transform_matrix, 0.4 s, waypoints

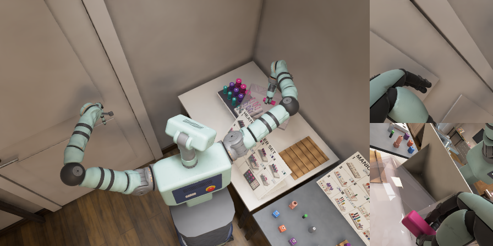R 313 -565 230, -1 0 -100, -68 73 0, 13, tips 13 26 104, 18 51 106, 3 52 105. L 441 329 414, 0 1 -100, -100 0 0, 81, tips 13 10 103, 18 -89 104, 3 -90 105. Base. Camera -431 72 1617, 49 -9 -87, -32 -95 -8
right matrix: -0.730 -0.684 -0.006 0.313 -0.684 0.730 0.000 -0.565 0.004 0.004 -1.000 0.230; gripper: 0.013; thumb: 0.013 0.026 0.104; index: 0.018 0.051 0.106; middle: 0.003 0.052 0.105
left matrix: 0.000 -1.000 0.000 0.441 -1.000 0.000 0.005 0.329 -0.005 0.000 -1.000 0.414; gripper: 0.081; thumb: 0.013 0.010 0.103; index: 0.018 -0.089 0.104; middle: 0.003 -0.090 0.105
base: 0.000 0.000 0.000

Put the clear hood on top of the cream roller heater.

right matrix: -0.894 -0.448 -0.001 0.369 -0.448 0.894 0.003 -0.532 0.000 0.003 -1.000 0.231; gripper: 0.000; thumb: 0.015 0.044 0.097; index: 0.017 0.038 0.101; middle: 0.003 0.045 0.102
left matrix: 0.000 -1.000 -0.001 0.440 -1.000 0.000 0.000 0.330 0.000 0.001 -1.000 0.414
base: 0.000 0.000 0.001
